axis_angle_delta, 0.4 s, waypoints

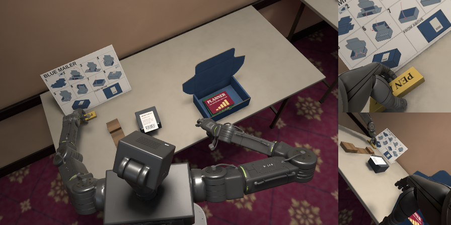R 401 -230 931, 14 10 -99, 81 56 17, 81, tips 12 -11 103, 18 90 104, 3 90 105, -11 91 102, -23 88 86. L 645 435 776, 9 -14 -99, -93 -36 -3, 47, tips 13 -7 105, 18 -67 106, 3 -66 105, -11 -67 102, -23 -69 92. Base. Camera -150 -121 2112, 50 4 -87, -7 -99 -9

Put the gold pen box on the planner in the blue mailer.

right rotation: 0.99 -0.11 -0.03 0.1; thumb: 0.0 0.0 0.0; index: 0.0 0.0 0.0; middle: 0.0 0.0 0.0; ring: 0.0 0.0 0.0; little: 0.0 0.0 0.0
left gripper: 3.5; thumb: 0.0 -0.4 0.0; index: 0.0 0.9 0.0; middle: 0.0 0.8 0.0; ring: 0.0 0.8 0.0; little: 0.0 -0.6 -0.1
base: 0.0 0.0 0.0
